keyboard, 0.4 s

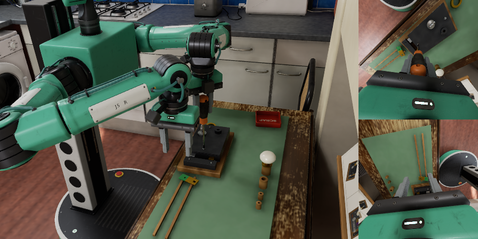R -29 498 694, 1 100 0, -95 1 32, 50. L 50 508 909, 0 100 -1, 92 0 38, 31. Base. Camera 1469, -2 51 86, 100 5 0

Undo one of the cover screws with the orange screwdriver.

L> f2 x31
